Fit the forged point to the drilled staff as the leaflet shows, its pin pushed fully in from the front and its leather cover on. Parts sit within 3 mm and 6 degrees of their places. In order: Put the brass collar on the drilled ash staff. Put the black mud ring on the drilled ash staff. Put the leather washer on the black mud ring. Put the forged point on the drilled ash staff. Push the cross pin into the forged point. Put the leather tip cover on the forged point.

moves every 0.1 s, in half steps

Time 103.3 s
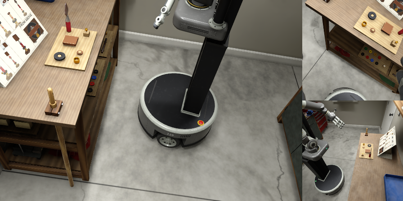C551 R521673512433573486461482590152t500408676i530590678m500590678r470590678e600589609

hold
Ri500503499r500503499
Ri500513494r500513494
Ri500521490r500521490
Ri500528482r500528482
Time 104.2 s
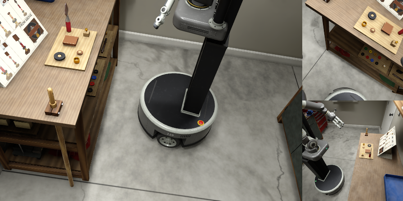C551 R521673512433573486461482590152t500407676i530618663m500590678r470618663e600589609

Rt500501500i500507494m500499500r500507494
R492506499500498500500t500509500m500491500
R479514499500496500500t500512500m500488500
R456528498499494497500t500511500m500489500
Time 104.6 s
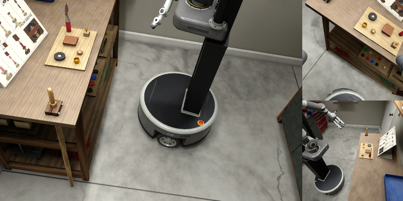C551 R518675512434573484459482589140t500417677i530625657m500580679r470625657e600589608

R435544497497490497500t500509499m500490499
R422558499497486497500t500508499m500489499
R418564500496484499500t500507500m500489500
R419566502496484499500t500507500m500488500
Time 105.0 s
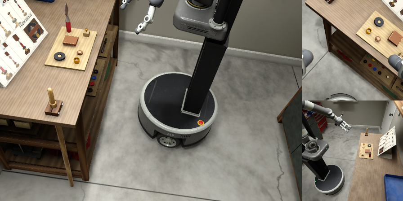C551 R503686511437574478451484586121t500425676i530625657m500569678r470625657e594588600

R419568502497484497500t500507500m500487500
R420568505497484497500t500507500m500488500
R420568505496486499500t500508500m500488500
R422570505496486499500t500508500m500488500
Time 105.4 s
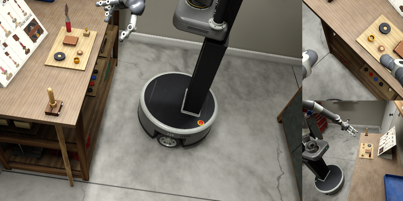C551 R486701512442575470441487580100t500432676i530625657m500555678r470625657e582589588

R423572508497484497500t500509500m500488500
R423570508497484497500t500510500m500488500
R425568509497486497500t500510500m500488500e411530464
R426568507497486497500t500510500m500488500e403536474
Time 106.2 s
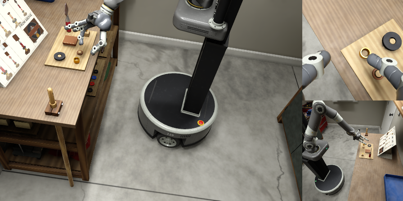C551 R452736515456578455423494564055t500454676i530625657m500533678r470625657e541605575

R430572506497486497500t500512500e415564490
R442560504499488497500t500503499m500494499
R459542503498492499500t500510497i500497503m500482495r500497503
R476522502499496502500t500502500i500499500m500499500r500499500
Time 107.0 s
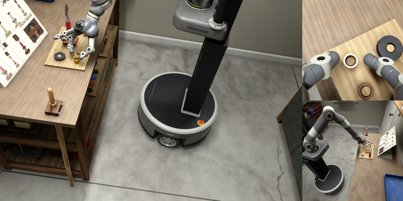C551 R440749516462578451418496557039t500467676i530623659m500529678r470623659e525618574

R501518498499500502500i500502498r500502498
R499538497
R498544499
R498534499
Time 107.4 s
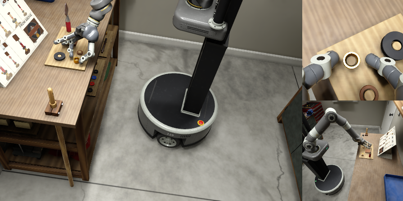C551 R440756516461578450418496557041t500467676i530622659m500531678r470622659e521622573

R500518500
hold
hold
Rt500504500i500502498m500495500r500502498
Rt500511500m500489500
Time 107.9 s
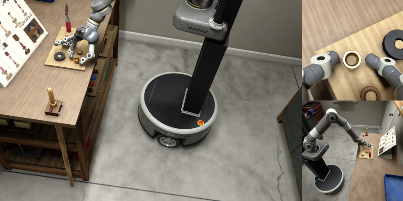C551 R440758516461578450418495557041t500467676i530622659m500531678r470622659e520624573

Rt500503499i500501499m500495498r500501499
Rt500502500i500503497m500497500r500503497
Rt500505500m500496500
Rt500504501m500496501
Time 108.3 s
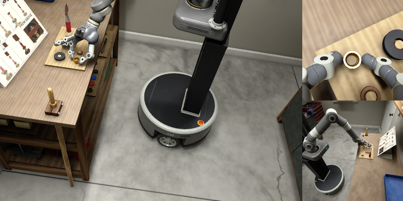C551 R440757516461578450418495557028t500472676i530621660m500524678r470621660e520624573

Rt500504500m500496500
Rt500501499i500503497m500496498r500503497
Rt500504498i500501499m500492497r500501499
Rt500506498i500496503m500489496r500496503
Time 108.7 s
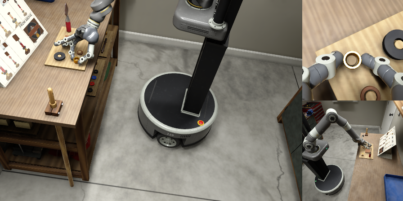C551 R440757516461578450418495557025t500474676i530621660m500523678r470621660e520624573

Ri500493506r500493506
Rt500507498i500492506r500492506
Ri500494504m500490497r500494504
hold
Ri500495503r500495503
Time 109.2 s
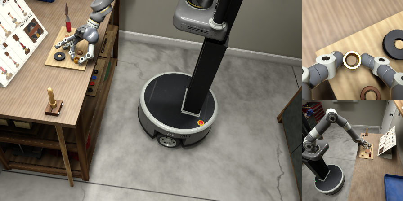C551 R440758516461578450418495557024t500474676i530610669m500521678r470610669e520624573

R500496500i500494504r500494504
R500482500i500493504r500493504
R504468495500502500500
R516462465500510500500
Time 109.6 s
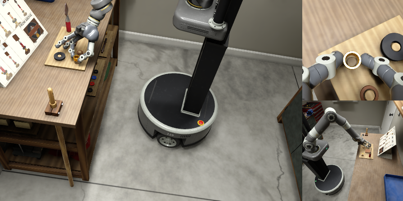C551 R440753515460577451419495559024t500474676i530602673m500521678r470602673e522621574

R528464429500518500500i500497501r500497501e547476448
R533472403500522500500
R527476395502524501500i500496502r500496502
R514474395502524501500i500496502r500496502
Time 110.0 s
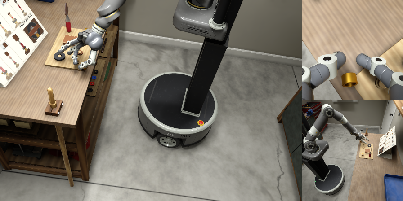C551 R446747494453578458430496571012t500479674i530599675m500514676r470599675e532618560

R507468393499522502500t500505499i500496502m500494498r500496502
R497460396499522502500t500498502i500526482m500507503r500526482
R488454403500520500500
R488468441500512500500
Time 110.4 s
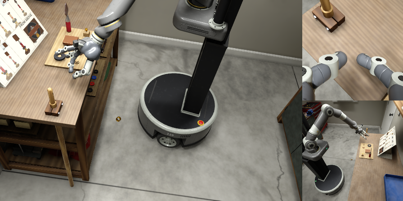C551 R444738472447578465441496581016t500479676i530619661m500518678r470619661e537621548

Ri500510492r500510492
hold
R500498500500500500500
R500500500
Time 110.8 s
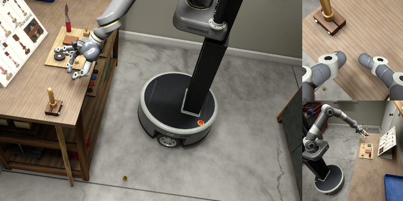C551 R444738472447578466442496581018t500478676i530625656m500520678r470625656e537622547

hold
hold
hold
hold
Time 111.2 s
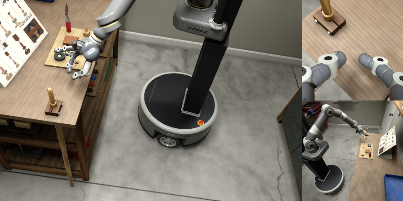C551 R444738472447578466442496581018t500478676i530625657m500520678r470625657e537622547

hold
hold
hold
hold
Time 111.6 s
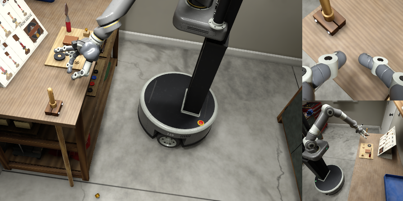C551 R444738472447578466442496581018t500478676i530625657m500520678r470625657e537622547

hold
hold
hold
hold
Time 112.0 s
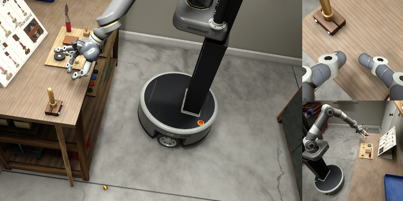C551 R444738472447578466442496581018t500478676i530625657m500520678r470625657e537622547

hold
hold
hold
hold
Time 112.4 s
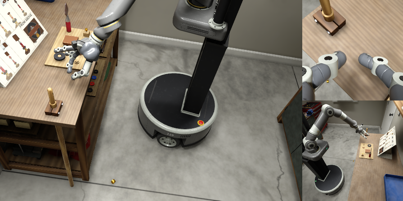C551 R444738472447578466442496581018t500478676i530625657m500520678r470625657e537622547

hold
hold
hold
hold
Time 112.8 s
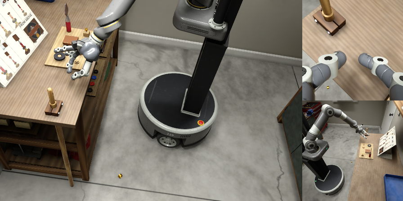C551 R444738472447578466442496581018t500478676i530625657m500520678r470625657e537622547

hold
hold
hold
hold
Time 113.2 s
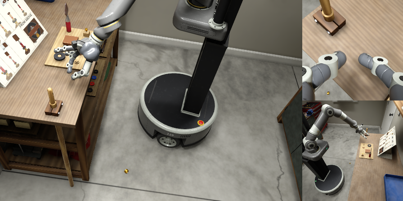C551 R444738472447578466442496581018t500478676i530625657m500520678r470625657e537622547

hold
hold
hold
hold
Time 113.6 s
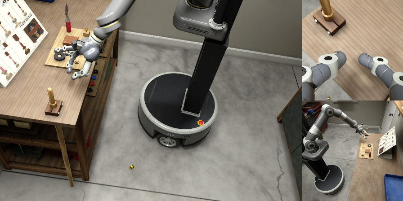C551 R444738472447578466442496581018t500478676i530625657m500520678r470625657e537622547

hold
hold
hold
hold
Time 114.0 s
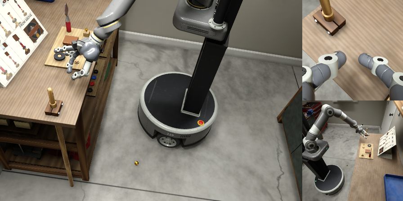C551 R444738472447578466442496581018t500478676i530625657m500520678r470625657e537622547

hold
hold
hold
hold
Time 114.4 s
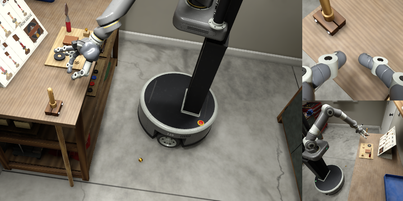C551 R444738472447578466442496581018t500478676i530625657m500520678r470625657e537622547

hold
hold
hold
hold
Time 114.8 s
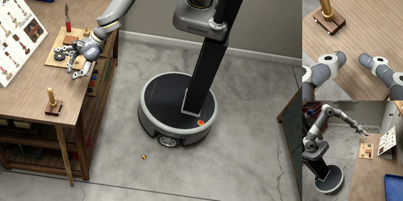C551 R444738472447578466442496581018t500478676i530625657m500520678r470625657e537622547

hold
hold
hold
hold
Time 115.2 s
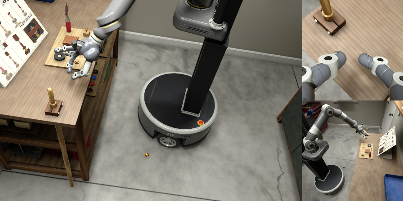C551 R444738472447578466442496581018t500478676i530625657m500520678r470625657e537622547

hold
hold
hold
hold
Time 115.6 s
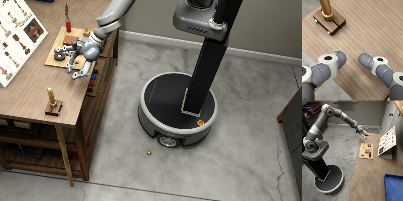C551 R444738472447578466442496581018t500478676i530625657m500520678r470625657e537622547

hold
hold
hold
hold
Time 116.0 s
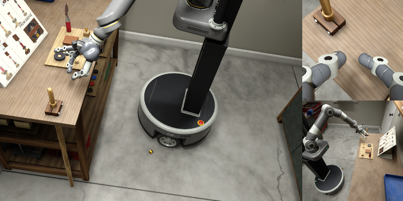C551 R444738472447578466442496581018t500478676i530625657m500520678r470625657e537622547

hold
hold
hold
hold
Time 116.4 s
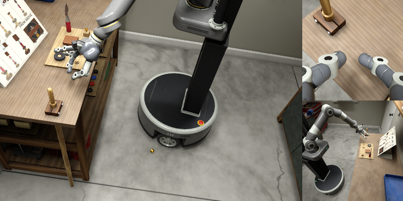C551 R444738472447578466442496581018t500478676i530625657m500520678r470625657e537622547

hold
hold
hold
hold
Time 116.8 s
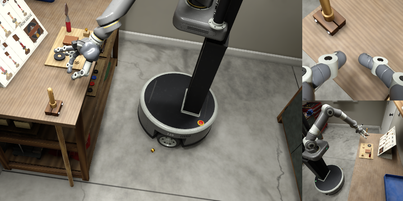C551 R444738472447578466442496581018t500478676i530625657m500520678r470625657e537622547

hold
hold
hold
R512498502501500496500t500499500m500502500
